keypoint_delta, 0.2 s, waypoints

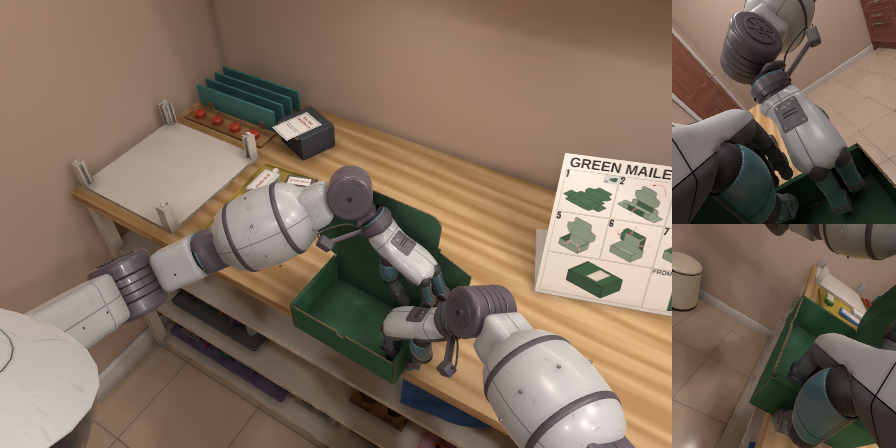R 95 940 538, 3 100 -3, -79 4 61, 6, tips 22 49 151, 30 74 155, 5 76 154. L 111 858 613, 12 99 -7, -84 14 52, 19, tips 21 -38 153, 30 -78 155, 6 -78 154. Base. Camera 1770, -3 72 69, 100 4 0

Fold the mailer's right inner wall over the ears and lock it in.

R500502500495500504504499497t501506498i500496499m500499499 L501513501496501501504499496t500500500i500499500m500500500
